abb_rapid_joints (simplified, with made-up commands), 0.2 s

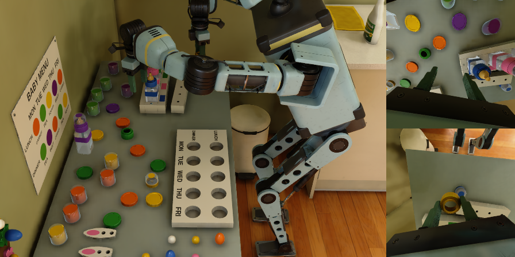R joints 122 42 -85 125 98 -95 65, 393 -154 127, -1 0 -100, -31 95 0, 44. L joints 126 18 -89 65 -83 97 21, 613 125 162, -1 0 -100, -44 -90 0, 62. Torso joints 398. Base. Camera 383 1473 1050, 2 -78 -63, -100 -2 0
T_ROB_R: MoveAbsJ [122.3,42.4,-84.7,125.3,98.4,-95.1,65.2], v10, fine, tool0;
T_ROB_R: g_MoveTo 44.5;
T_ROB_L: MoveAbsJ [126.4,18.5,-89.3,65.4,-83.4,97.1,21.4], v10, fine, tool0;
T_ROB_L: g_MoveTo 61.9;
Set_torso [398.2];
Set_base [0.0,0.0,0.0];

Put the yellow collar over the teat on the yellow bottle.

T_ROB_R: MoveAbsJ [122.9,42.4,-83.3,115.8,98.2,-97.7,51.9], v300, fine, tool0;
T_ROB_R: g_MoveTo 34.2;
T_ROB_L: MoveAbsJ [123.7,22.0,-90.1,63.9,-85.6,95.0,7.1], v300, fine, tool0;
Set_base [0.0,0.1,0.0];
